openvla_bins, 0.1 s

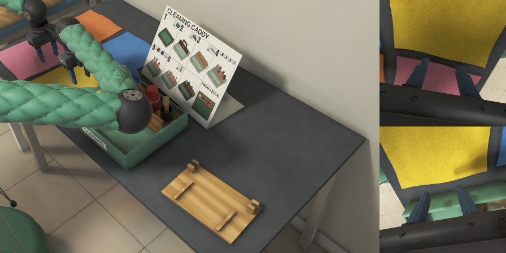R -410 -186 1591, 1 69 72, 70 -52 49, 49. L -571 -287 1713, 1 69 72, -70 52 -49, 52. Base. Camera 1929, 0 -69 -72

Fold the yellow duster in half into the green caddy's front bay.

129 132 132 128 128 128 115 128 130 130 128 128 128 121 128 128 128
